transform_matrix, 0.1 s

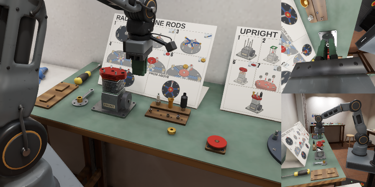R 476 96 167, 1 0 -100, -86 -51 -1, 9. Base. Camera -5 -469 488, 57 66 -48, 76 -65 2
matrix: 0.513 -0.858 0.006 0.476 -0.858 -0.513 0.000 0.096 0.003 -0.005 -1.000 0.167; gripper: 0.009
base: 0.000 0.000 0.000

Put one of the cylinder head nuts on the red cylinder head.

matrix: 0.847 -0.532 0.004 0.457 -0.532 -0.847 0.002 0.122 0.003 -0.004 -1.000 0.183; gripper: 0.006
